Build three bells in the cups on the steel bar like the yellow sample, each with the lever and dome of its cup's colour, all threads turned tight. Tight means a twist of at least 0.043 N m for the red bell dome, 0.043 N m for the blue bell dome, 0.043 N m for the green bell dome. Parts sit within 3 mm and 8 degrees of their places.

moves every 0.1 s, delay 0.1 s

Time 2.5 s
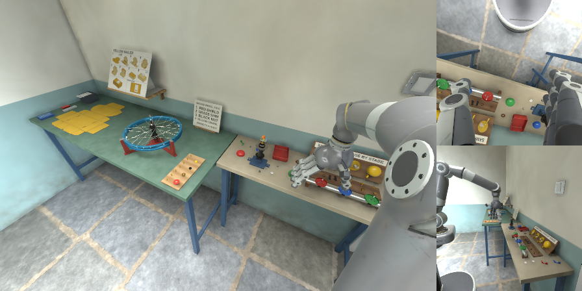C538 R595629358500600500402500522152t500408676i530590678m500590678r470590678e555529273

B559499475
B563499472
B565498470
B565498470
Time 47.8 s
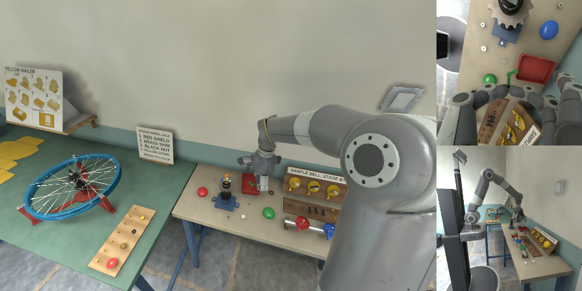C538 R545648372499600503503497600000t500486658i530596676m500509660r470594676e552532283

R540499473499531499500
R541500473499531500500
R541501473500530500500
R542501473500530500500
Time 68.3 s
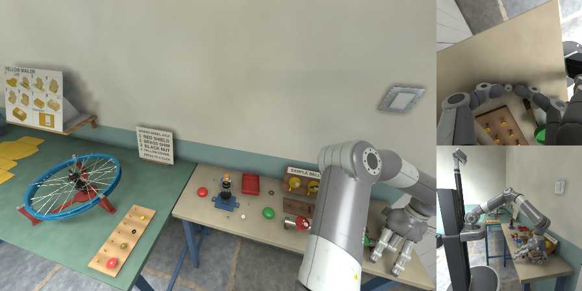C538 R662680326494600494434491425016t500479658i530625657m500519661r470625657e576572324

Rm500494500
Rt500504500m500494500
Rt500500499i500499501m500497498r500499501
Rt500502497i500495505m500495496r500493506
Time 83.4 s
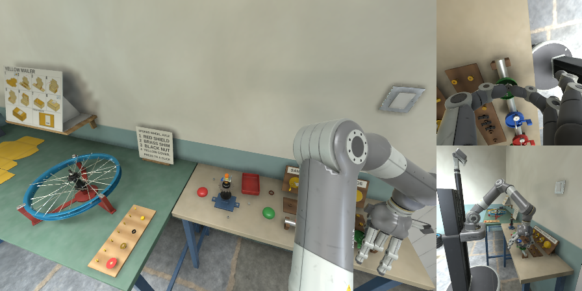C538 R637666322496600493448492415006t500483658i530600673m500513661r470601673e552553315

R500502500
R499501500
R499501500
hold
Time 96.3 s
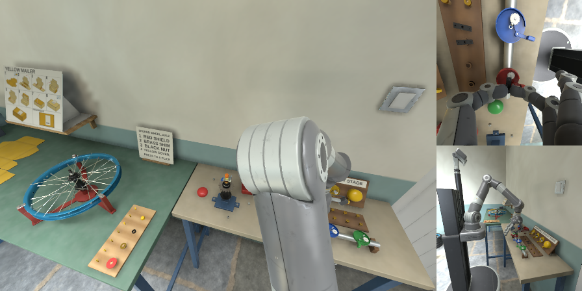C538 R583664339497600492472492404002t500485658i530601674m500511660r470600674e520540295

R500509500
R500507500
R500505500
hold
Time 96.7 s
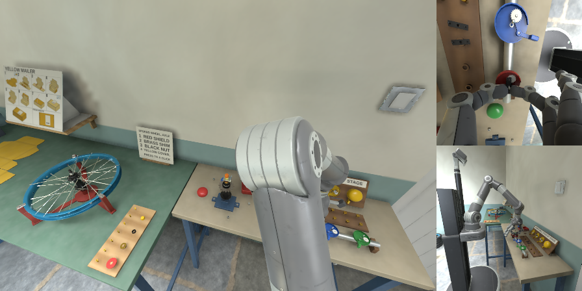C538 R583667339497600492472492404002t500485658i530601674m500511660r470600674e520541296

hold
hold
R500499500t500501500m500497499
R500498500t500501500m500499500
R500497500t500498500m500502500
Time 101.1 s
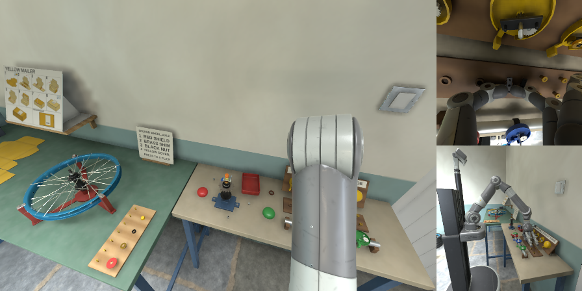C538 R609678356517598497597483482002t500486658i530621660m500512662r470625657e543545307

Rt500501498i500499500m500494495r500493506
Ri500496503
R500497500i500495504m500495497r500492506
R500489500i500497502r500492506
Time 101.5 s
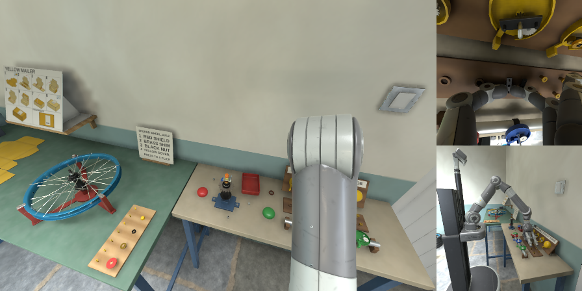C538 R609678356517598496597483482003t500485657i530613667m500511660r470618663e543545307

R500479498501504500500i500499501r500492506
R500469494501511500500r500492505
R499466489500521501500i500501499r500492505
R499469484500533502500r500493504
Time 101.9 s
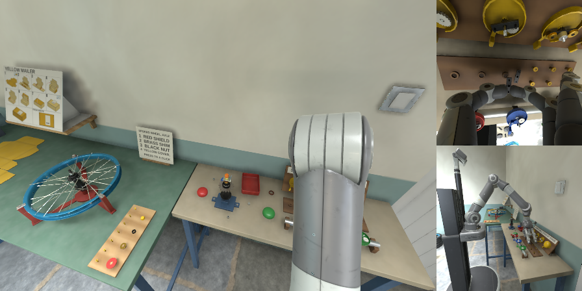C538 R609666353516599495592483465003t500485657i530611669m500511660r470608670e540541301

R500475481501541502500r500493504
R500481478501545502500
R499487476501547503500
R499492476502547502500
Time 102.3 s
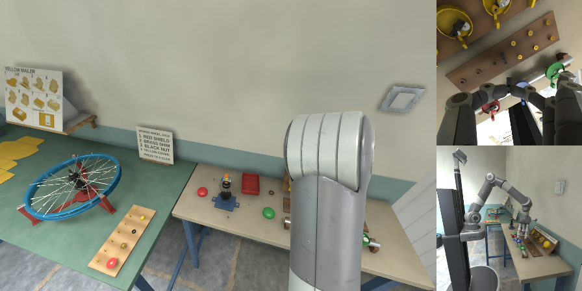C538 R608657344507599490552488415003t500485657i530606671m500511660r470601673e537539297

R500496477502546501500
R499499478502543501500
R500502481501537501500
R500505484501529500500
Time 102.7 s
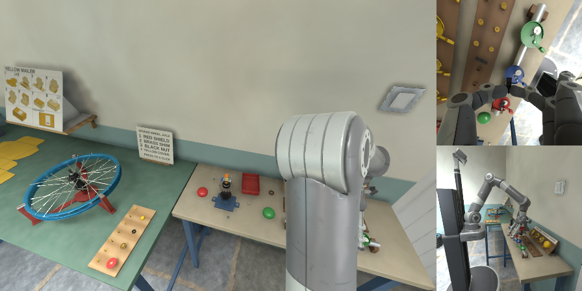C538 R608656335500600491496491400003t500485657i530606671m500511660r470601673e535539297

R500508490500518500500
R499509495500508500500
R500508499500503500500
R500505500
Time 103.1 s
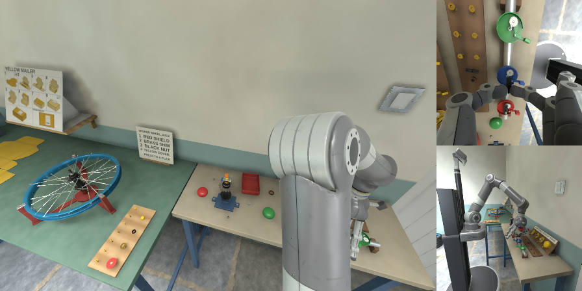C538 R608659332498600493472492404003t500485657i530606671m500511660r470601673e533540299

R500502500
hold
hold
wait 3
R500502500
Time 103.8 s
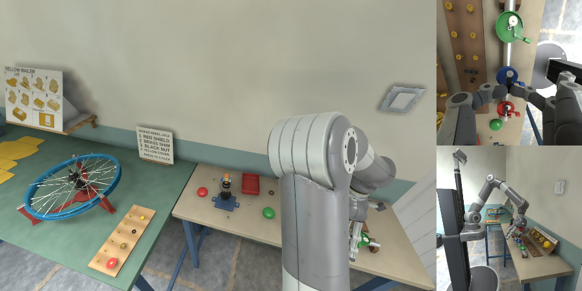C538 R608660332498600492472492404003t500485657i530606671m500511660r470601673e533541300

R501505501
R501505501
R500504500
R500503499
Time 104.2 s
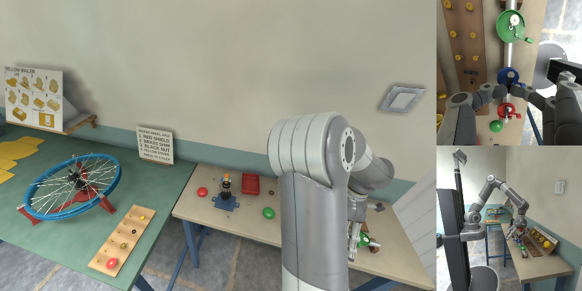C538 R608662332498600492472492404003t500485657i530606671m500511660r470601673e533542301

R500502500
R500502500
R500501500
hold
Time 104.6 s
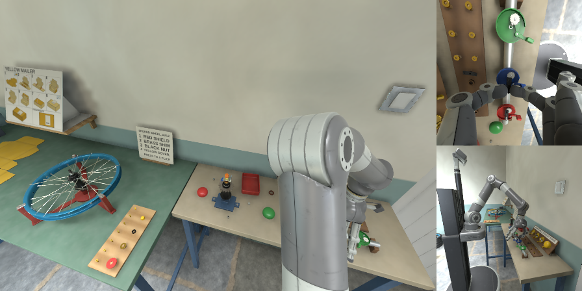C538 R608663332498600492472492404003t500485657i530606671m500511660r470601673e533542302

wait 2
R500503500
R500507500
R500510500
R500509500
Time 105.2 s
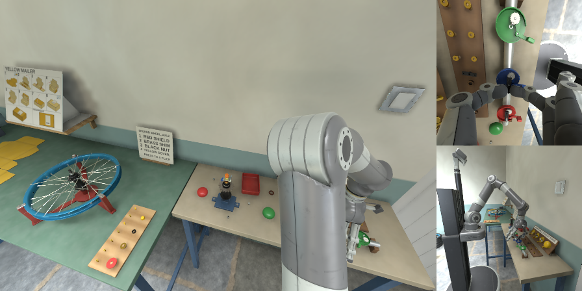C538 R608665332497600492472492404003t500485657i530606671m500511660r470601673e534543303

R500507500
R500504500
R500502500
hold
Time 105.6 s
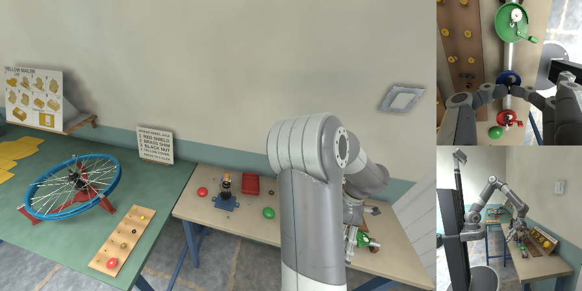C538 R608668332498600492472492404003t500485657i530606671m500511660r470601673e534544304

hold
Rt500501500i500502498m500497499
R500499500t500499500i500501500m500499500
R500497500t500498500m500502500
R500496500t500497500i500502499m500503500
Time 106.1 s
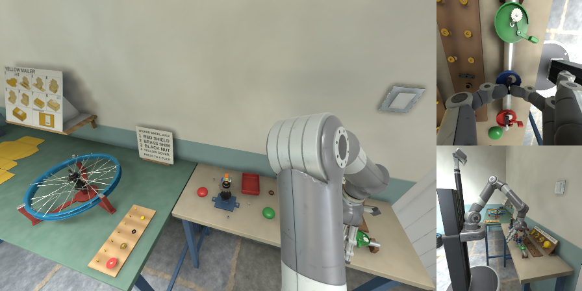C538 R608667332498600492472492404003t500484657i530606672m500511660r470601673e534544304

R500491500t500496500i500502499m500506500r500502499
R500487500499499500500t500498500i500510493r500512493
R500487499500493500500i500513490r500516490
R500490498500484500500r500516489
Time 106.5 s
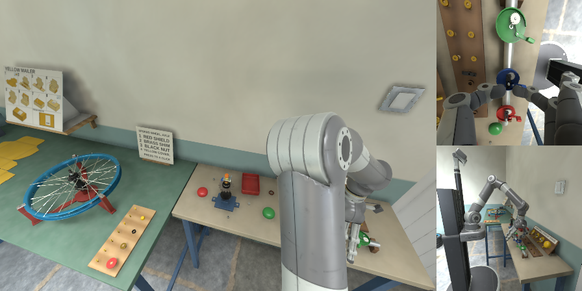C538 R608663332498600492474492404011t500481657i530612668m500516660r470608670e533542302

R500493497500472499500i500509492r500512491
R499496496501462499500i500509492r500508493
R498497496501455500500i500509492
R499497496501451500500i500507494r500502498
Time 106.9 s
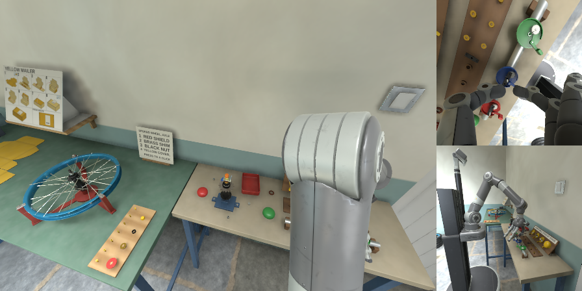C538 R608661330502600493521493403012t500481657i530619662m500517660r470622659e536537294

R500497497502449500500i500503497r500503497
R500498497502449500500i500504496r500503497
R501499498501451500500r500505496
R501499500501452501500i500503497r500503497
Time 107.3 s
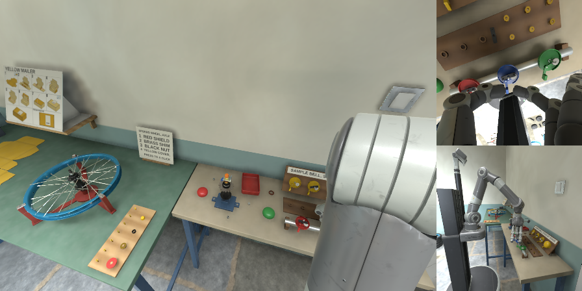C538 R608660329506600499588494453012t500481657i530621660m500517660r470620661e544530279

R501499501501453501500
R501500501501455501500r500505496
R501500503501456501500i500503497r500505496
R502500505500457501500
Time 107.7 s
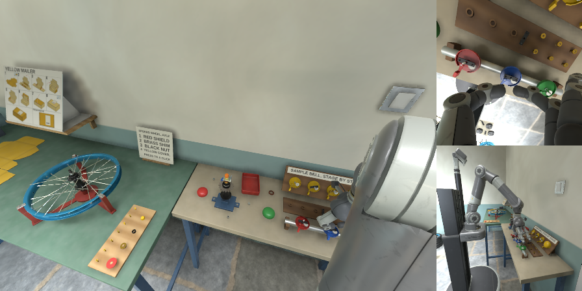C538 R608659330504600504599496513012t500481657i530619662m500517660r470621661e548529275

R503501505500457501500i500503497r500503497
R503501506500456501500i500503497
R503501507500456502500i500506494
R503501509500456502500
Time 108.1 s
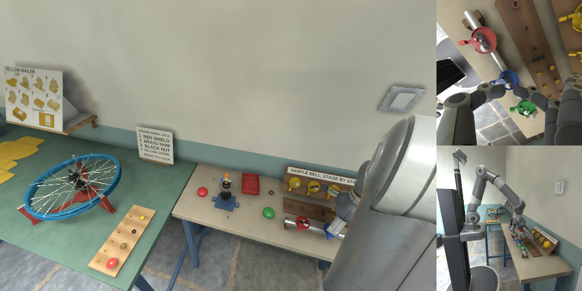C538 R609660333498600504564498577012t500481657i530617663m500517660r470625657e552530277

R504502511500455501500
R505502513499453501500
R505502514499452501500
R505503517499452501500e508508517
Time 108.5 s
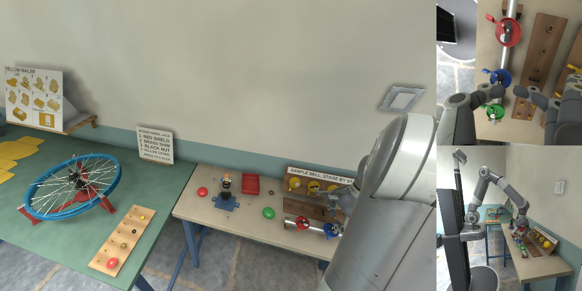C538 R611661338495600500497499600012t500481657i530619662m500517660r470625657e557533283

R505504518499452500500
R506505521499452500500
R507506522499454500500
R507507522499460500500
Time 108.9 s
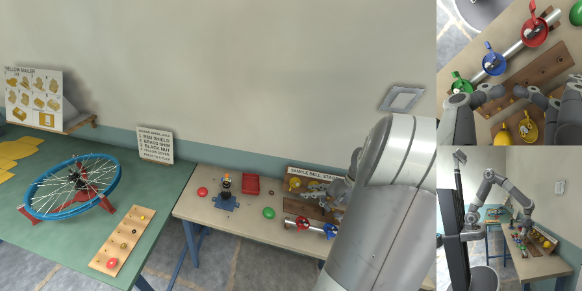C538 R614663347496600495432501573012t500481657i530619662m500517660r470625657e561537291

R505508521499467500500
R505511519500477499500
R505514517501488499500
R503513511501495500500
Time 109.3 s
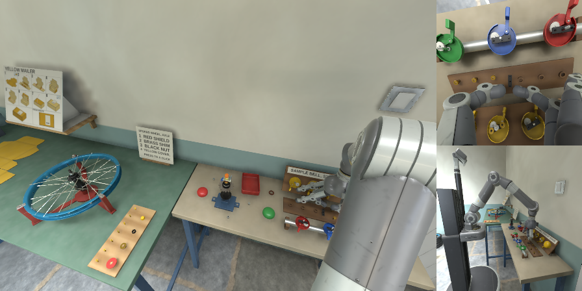C538 R616667355498600493411502545012t500481657i530619662m500517660r470625657e565541296

R501511504
R500507500
R500504500
hold
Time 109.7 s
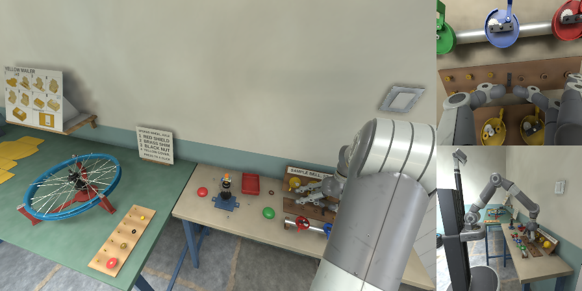C538 R617671357498600493409501542012t500481657i530619662m500517660r470625657e567544300

hold
hold
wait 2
R500505500
R499511500
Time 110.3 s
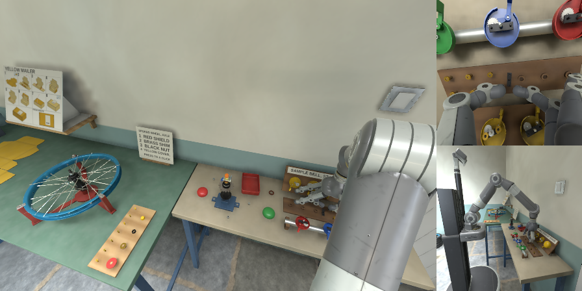C538 R616671357498600493410501543012t500481657i530619662m500517660r470625657e567544300

R499514500500499500500
R500513500
R500510500
R500507500
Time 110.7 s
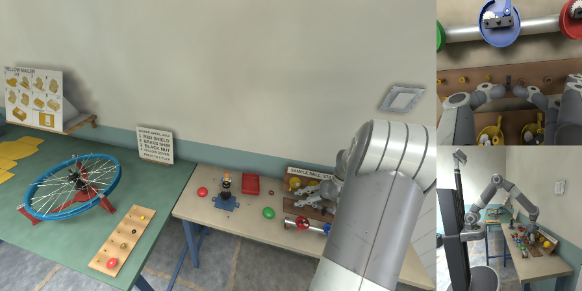C538 R616676357498600493409501542012t500481657i530619662m500517660r470625657e568546302

hold
hold
hold
Rt500504500m500496500
Rt500505500m500495500
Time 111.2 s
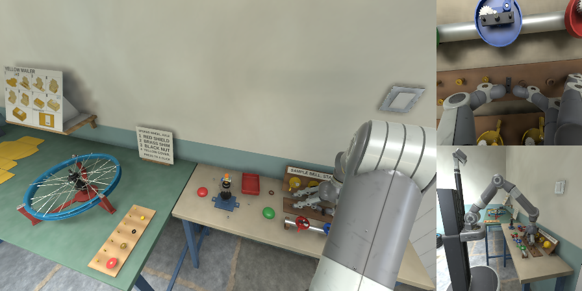C538 R616678357498600493409501542012t500481657i530619662m500517660r470625657e569546303

Rm500495500
Rt500504501m500495500
Rm500495500
Rt500499500m500499499
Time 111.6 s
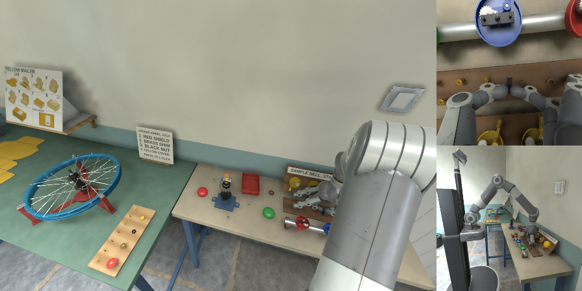C538 R616678357498600493409501542002t500486658i530619662m500512661r470625657e568546303

Rt500501498i500504497m500496497r500496503
Rt500502497i500499500m500495496r500493506
R500499500t500504498i500496503m500495498r500493506
R500493500t500504498i500493506r500492506
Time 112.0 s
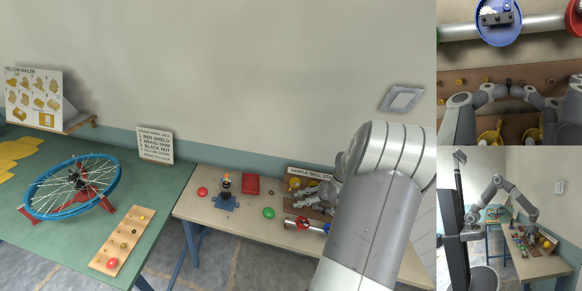C538 R616678357498600493409501542002t500485658i530619662m500511660r470620661e568546303

R501485498i500492506r500492506
R501477493499501500500i500492506r500492505
R501472488499504500500i500495503r500492505
R502473483500513500500i500497502r500492505
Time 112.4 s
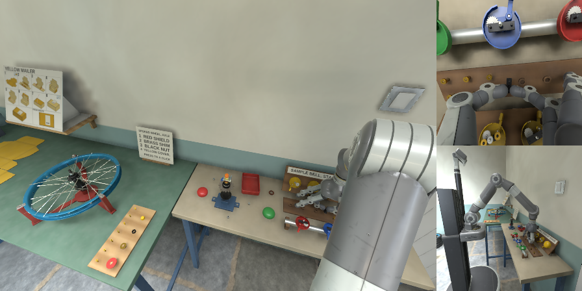C538 R617672355499600493409502542002t500485658i530611668m500511661r470612667e567544300

R503478478500524500500i500498501r500493504e490488484
R504483476500535501500i500497502r500493504e490490486
R503486477500543501500
R504489478500546501500
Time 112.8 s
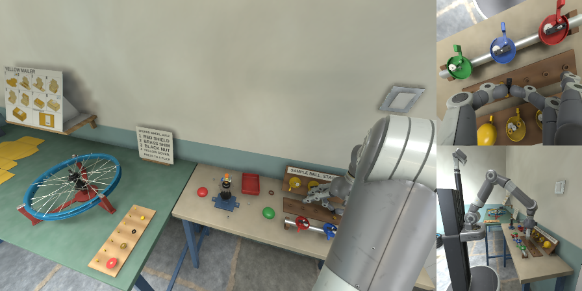C538 R618661345496600495435501576002t500485658i530607671m500511661r470602673e562537290

R505491479500547501500
R505493481500549500500
R505494483500549500500
R505494484500549500500
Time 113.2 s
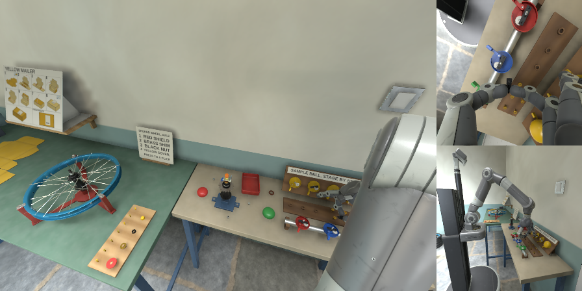C538 R620658337493600500504500600002t500485658i530605672m500511661r470600674e559534285

R505495486500549500500
R505496487500549500500
R505497489500550499500e490496495
R506498489500550499500e489497497
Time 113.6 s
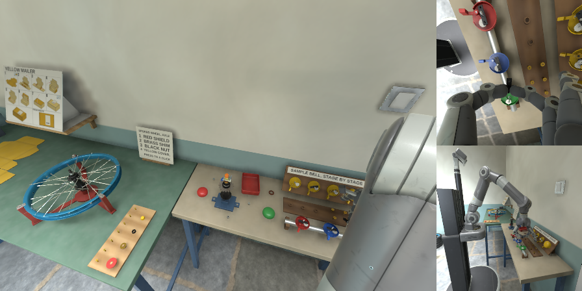C538 R622656331495600505571500570002t500485658i530605672m500511661r470600674e556532281

R506498491500550499500e489498498
R506498492500550499500e490499500
R506498494500549499500e490500503
R506499495500549499500e489502508
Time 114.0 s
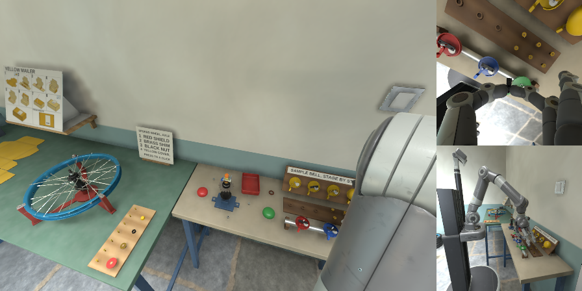C538 R625655327501600507599498510002t500485658i530605672m500511661r470600674e552532281

R507500496500550499500e487504514
R507501497500550499500e486507521
R507501498499551500500
R508501498499551500500
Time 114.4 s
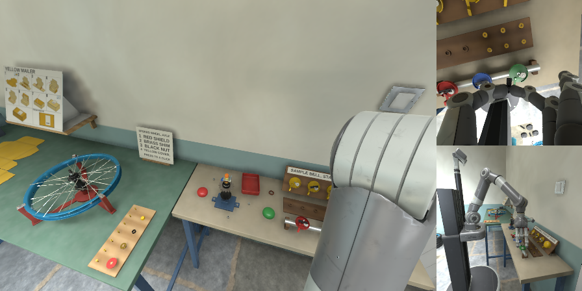C538 R628655325506600504579498439002t500485658i530605672m500511661r470600674e547534287

R508502499499550499500
R508503499499547499500
R507504500499543499500
R506505500500535500500
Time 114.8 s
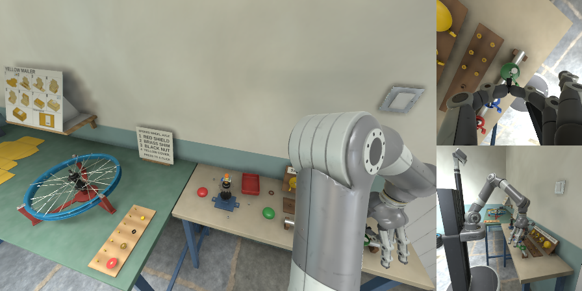C538 R632656324507600497507496400002t500485658i530605672m500511661r470600674e540545306

R504506500500526500500
R503508499500516500500
R501509500500506500500
R500507500500501500500
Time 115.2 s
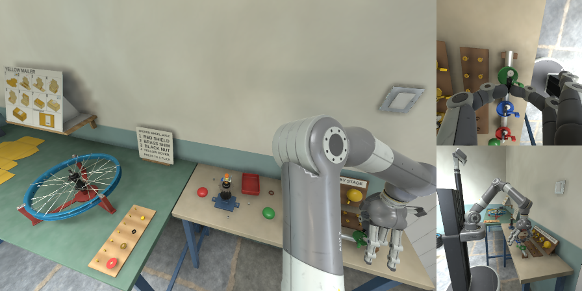C538 R633659324506600494472496404002t500485658i530605672m500511661r470600674e540550313

hold
R500501500
hold
hold
hold
